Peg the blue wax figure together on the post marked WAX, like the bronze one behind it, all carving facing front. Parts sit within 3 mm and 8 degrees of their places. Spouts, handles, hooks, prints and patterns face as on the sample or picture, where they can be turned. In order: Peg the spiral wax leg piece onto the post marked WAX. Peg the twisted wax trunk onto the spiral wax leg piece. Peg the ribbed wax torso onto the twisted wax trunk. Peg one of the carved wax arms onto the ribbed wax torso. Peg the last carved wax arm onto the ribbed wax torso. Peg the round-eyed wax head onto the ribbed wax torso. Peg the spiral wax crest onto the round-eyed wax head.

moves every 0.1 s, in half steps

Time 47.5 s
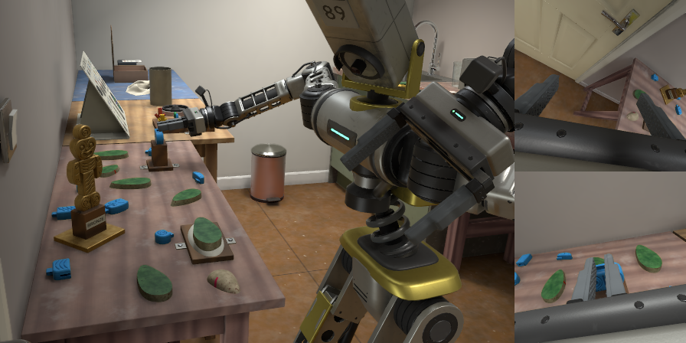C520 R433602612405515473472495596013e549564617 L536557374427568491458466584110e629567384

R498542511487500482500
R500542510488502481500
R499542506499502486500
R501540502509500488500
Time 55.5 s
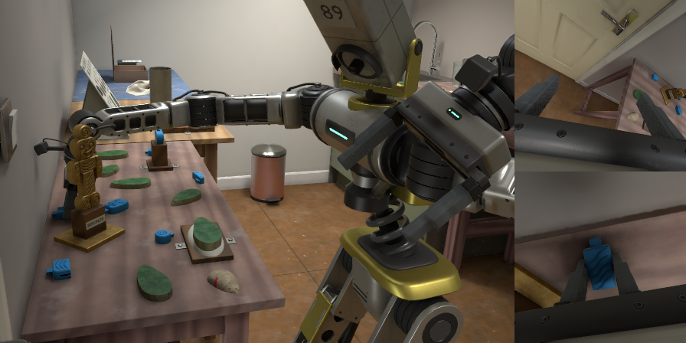C520 R396632520475596492468500595033e471578563 L535557374427568491458466584110e629567385

R501474502499504498500
R506466508494512495500
R512466516488518491500
R517472530484526489500
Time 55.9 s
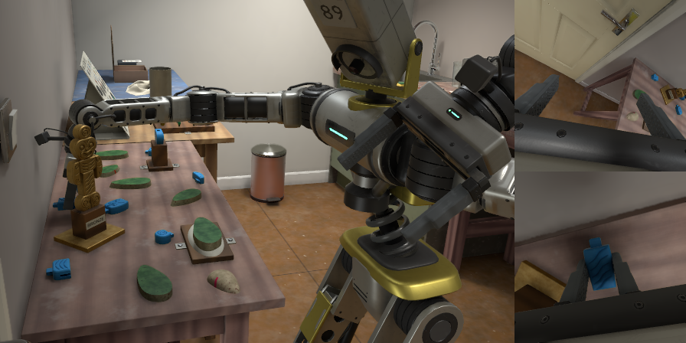C520 R397626522477597489475505597033e471575565 L535557374427568491458466584110e629567385

R522482539482530489500
R523490540479532488500
R520490540479532488500
R519486538480532490500
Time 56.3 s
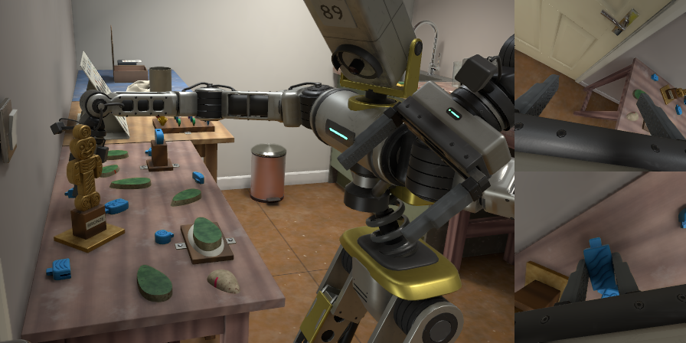C520 R401623530482596480499520598033e475575575 L535557374427568491458466584110e629567385

R521484537480530490500
R522484539480530490500
R521482542480532490500
R520480543481532492500
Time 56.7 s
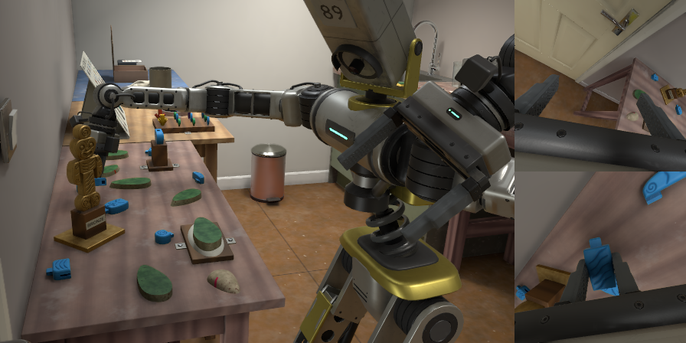C520 R406619538483594470523534591033e481576585 L535557374427568491458466584110e629567385

R520480543480532493500
R520480543480532493500
R520480543479532496500
R519480541479530496500
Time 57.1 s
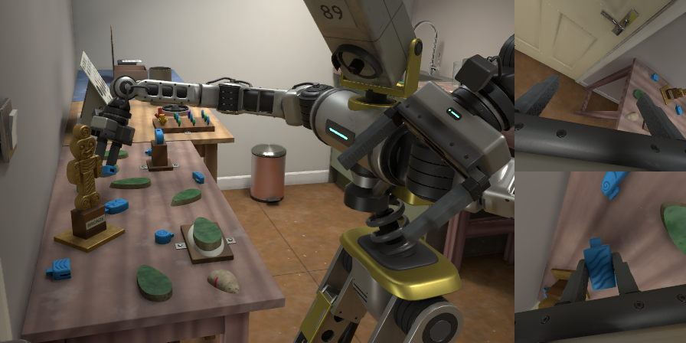C520 R409615546479590462543543579033e489575595 L535557374427568491458466584110e629567385

R519480541479530496500
R520482543478530494500
R518482544479532496500
R517482542479532496500
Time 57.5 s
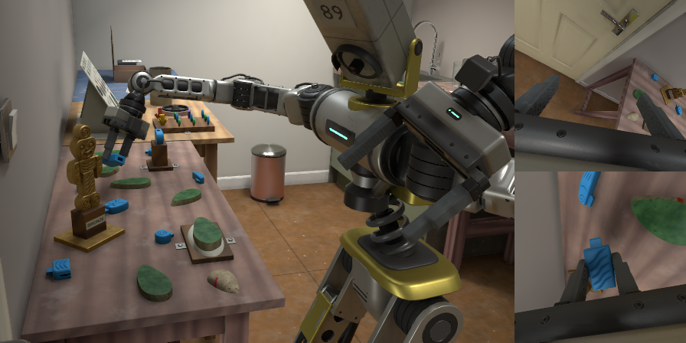C520 R414611557471583453562554557033e499574603 L535557374427568491458466584110e629567385

R517480542479530496500
R515480544478530497500
R515482544478530497500
R515482544478530497500
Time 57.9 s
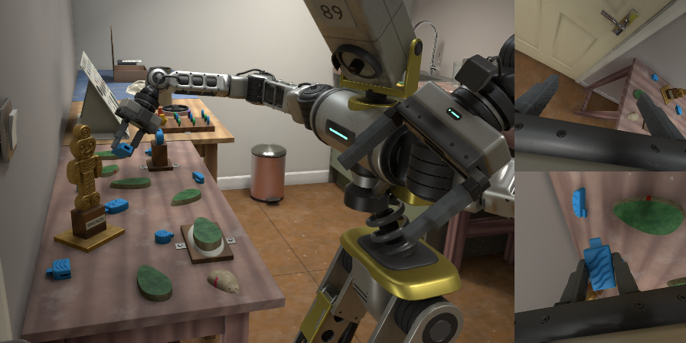C520 R417607566462576447574559532033e509570610 L535557374427568491458466584110e629567385

R514482542479530498500
R513482543477530500500
R515482544476530498500
R514482545476530498500
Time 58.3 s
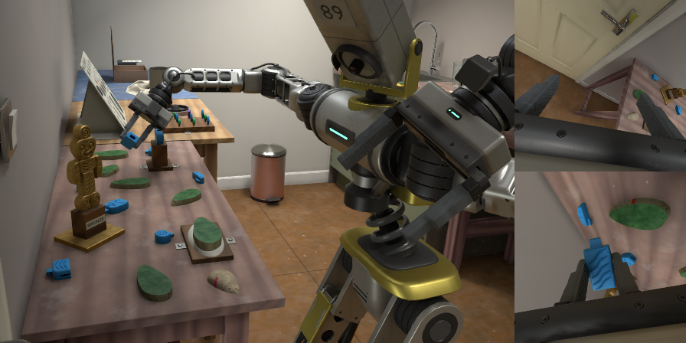C520 R420603575451567445579561504033e519566614 L535557374427568491458466584110e629567385

R514482545477530500500
R514482545477530500500e546488511
R514484545476530498500e542494509
R513482543474528499500
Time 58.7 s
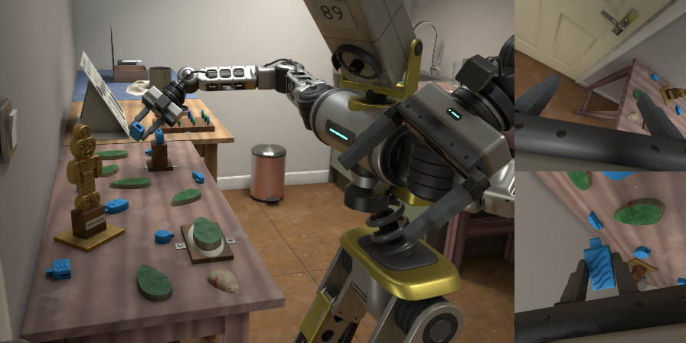C520 R423599585439558446577559476033e529563616 L535557374427568491458466584110e629567384

R514484545474528499500
R514484545474528499500
R513484543474528499500
R511484542474528499500
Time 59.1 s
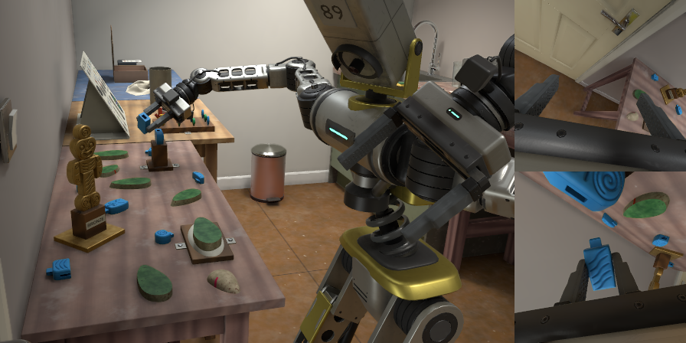C520 R426596594428549450570551450033e537561617 L535557374427568491458466584110e629567385

R510484540473528501500
R509486536473526501500
R510488533472526499500
R509492531472526499500
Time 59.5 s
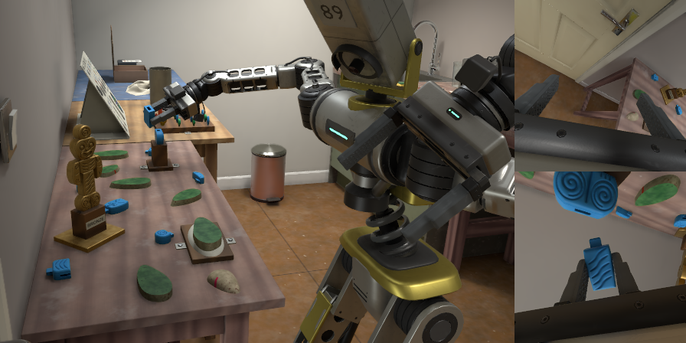C520 R428593602419539456558538428033e544561617 L535557374427568491458466584110e629567385

R510496530472526499500
R511504532472526499500
R515508534472526499500
R513508530470524500500
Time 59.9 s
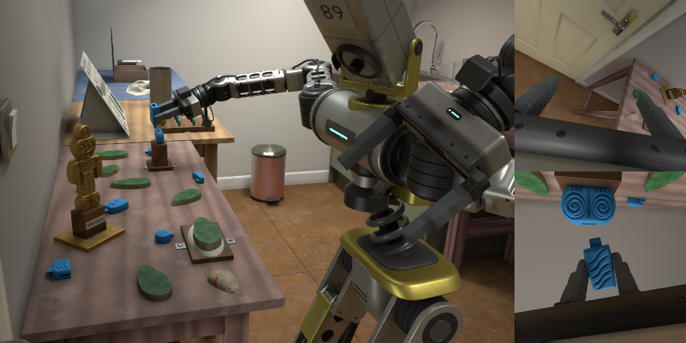C520 R430593608412532464544523413033e550563617 L535557374427568491458466584110e629567385

R510508523470522500500
R505506514474518499500
R503504508482514499500
R501502502492508499500
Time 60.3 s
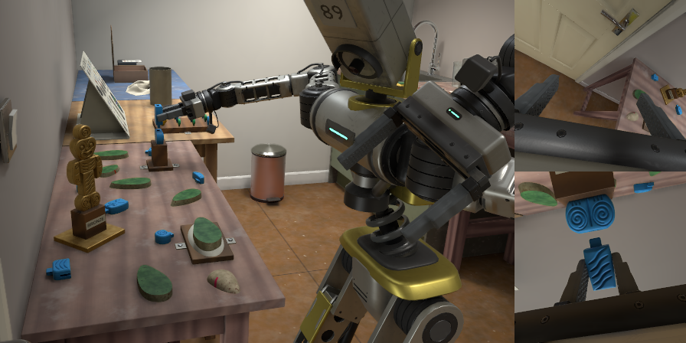C520 R432594612408526472530505405033e553565617 L535557374427568491458466584110e629567385

hold
hold
R498502501
R498506501499500498500
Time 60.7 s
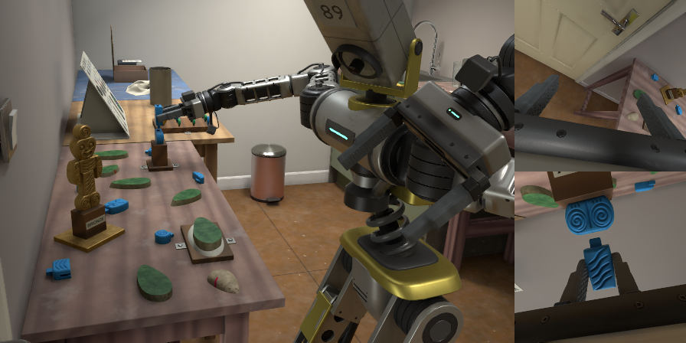C520 R432595613407526473528502404033e553565617 L535557374427568491458466584110e629567385

R500508500
R500508500
R500508500
R500512500
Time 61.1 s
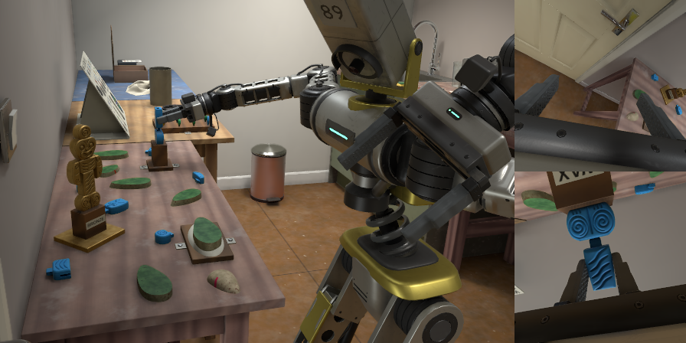C520 R432597613407526473528502404033e553566617 L535557374427568491458466584110e629567385

R500518500
R500522500
R500524500
hold
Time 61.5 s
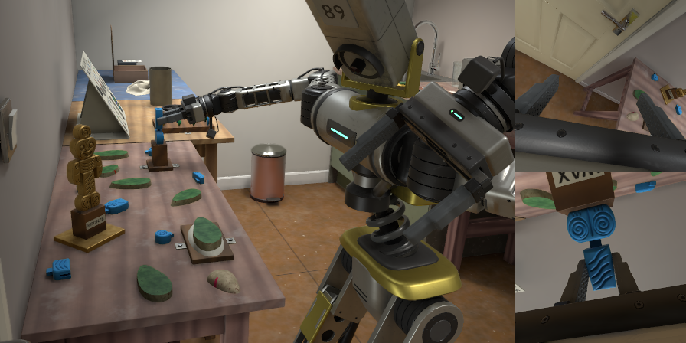C520 R432597612407524473528502404033e553569617 L535557374427568491458466584110e629566385

hold
R497524502492498486500
R494526505487498482500
R495526504499500488500
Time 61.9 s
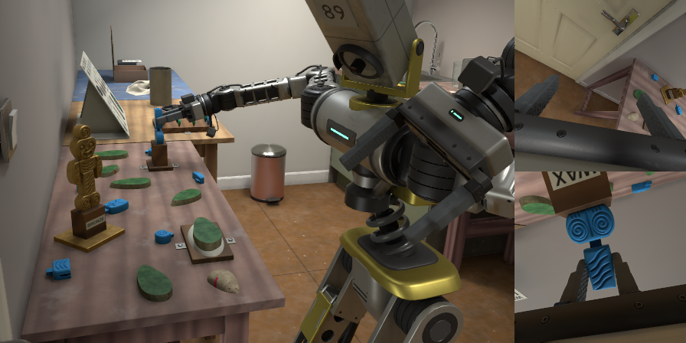C520 R432597613408526471529495404033e552567617 L535557374427568491458466584110e629567385

R497526500515500496500
R499526498526500501500
R499526498523500500500
R497526502506500495500
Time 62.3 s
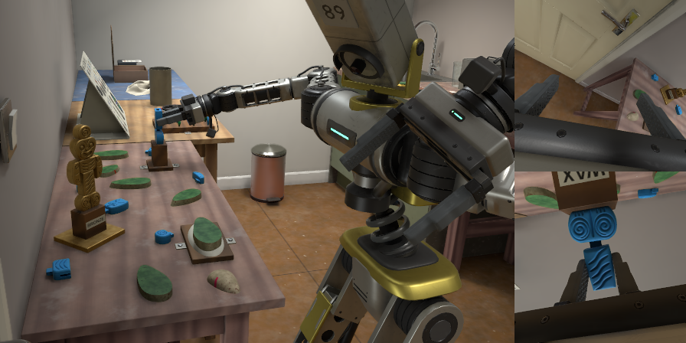C520 R432597612407526475528508404033e553567617 L535557374427568491458466584110e629567385

R496526505487500490500
R496526508478500487500
R495528506480500487500
R497528502497500492500
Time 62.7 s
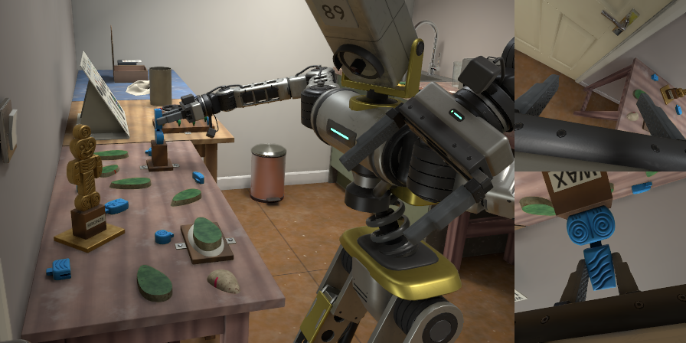C520 R432598613408526471529495404033e551567617 L535557374427568491458466584110e629567385

R497528500513502498500
R497526500515500496500
hold
R497526502
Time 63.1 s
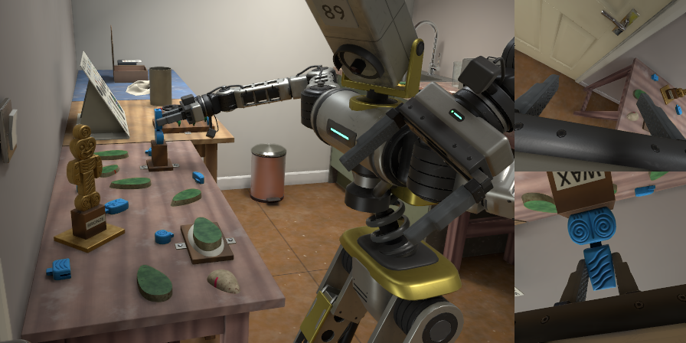C520 R432598612407526473528502404033e552567617 L535557374427568491458466584110e629567385

hold
R497526502504500495500
R498528501513500498500
R498528501520500500500
R497528502506500495500
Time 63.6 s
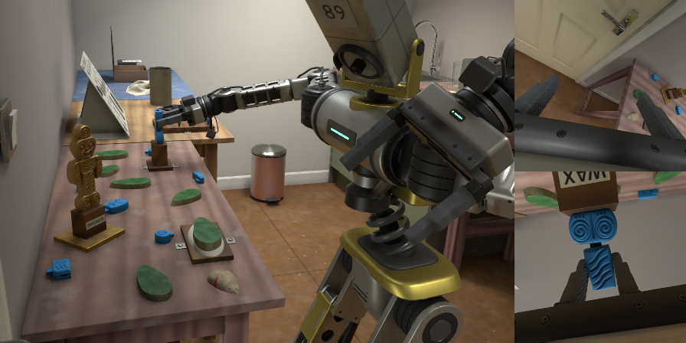C520 R432598612407526475528510405033e553568617 L535557374427568491458466584110e629567385

R496528508486500488500
R496528508476500485500
R496528508479502486500
R498528504496502491500
